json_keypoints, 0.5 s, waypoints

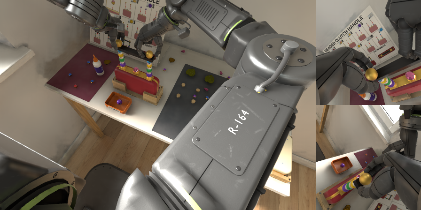R 531 -32 255, 0 0 -100, -40 91 0, 33, tips 13 17 104, 20 62 105, 5 62 105, -8 34 55, -18 32 49. L 529 90 255, 0 0 -100, -98 -21 0, 33, tips 12 -17 105, 20 -62 105, 5 -62 105, -8 -34 56, -18 -33 50. Base. Camera 149 -220 644, 47 17 -87, 41 -91 4
{"right": {"points": [530.8, -32.6, 375.1, 541.9, -56.5, 255.2, 520.6, -8.4, 255.1], "thumb": [12.6, 16.8, 104.1], "index": [19.6, 61.5, 105.0], "middle": [4.9, 62.4, 105.3], "ring": [-8.3, 33.8, 55.4], "little": [-17.8, 32.1, 49.1]}, "left": {"points": [528.7, 90.1, 374.8, 503.6, 84.2, 254.7, 555.0, 95.1, 254.9], "thumb": [12.4, -16.9, 104.5], "index": [20.0, -61.9, 105.3], "middle": [5.0, -62.1, 105.1], "ring": [-8.2, -33.7, 55.8], "little": [-17.7, -32.6, 50.0]}, "base": [0.0, 0.0, 0.000]}

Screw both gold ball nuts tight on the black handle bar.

{"right": {"points": [530.5, -31.9, 375.0, 539.6, -52.2, 255.0, 522.1, -11.7, 255.0], "thumb": [12.6, 20.3, 104.1], "index": [19.6, 58.0, 105.0], "middle": [4.9, 57.0, 105.3], "ring": [-8.3, 33.9, 55.0], "little": [-17.7, 33.1, 50.0]}, "left": {"points": [530.2, 90.0, 374.6, 508.7, 85.9, 254.7, 550.2, 94.1, 254.5], "thumb": [12.4, -21.4, 104.5], "index": [20.0, -56.4, 105.3], "middle": [5.0, -56.7, 105.1], "ring": [-8.3, -34.1, 55.4], "little": [-17.9, -33.1, 49.6]}, "base": [0.0, -0.1, 0.000]}
